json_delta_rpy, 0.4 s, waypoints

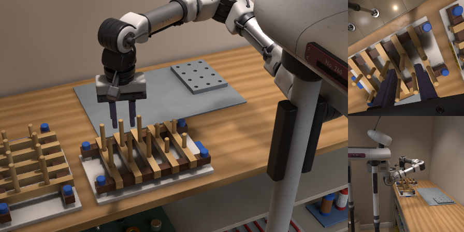R 438 398 195, 0 0 -100, 24 97 0, 30. Base. Camera -469 652 855, 76 -32 -57, -39 -92 0

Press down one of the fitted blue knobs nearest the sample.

{"arm": {"position": {"x": -21.0, "y": 52.2, "z": -27.3}, "rotation": {"roll": -0.2, "pitch": 0.0, "yaw": -22.5}}, "base": {"forward": 0.0, "left": 0.1, "turn_left": 0.0}}
